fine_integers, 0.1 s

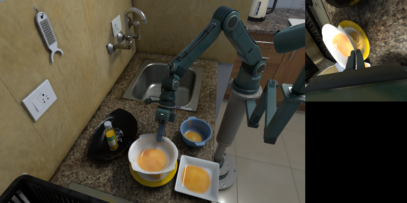R 363 475 955, 4 61 -79, -5 -79 -61, 5. Camera 254 928 1589, 21 -70 -68, -96 -26 -2
36317,47463,95478,-24783,836,-277,499

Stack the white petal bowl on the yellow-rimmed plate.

36300,47761,95176,-24745,809,-245,0
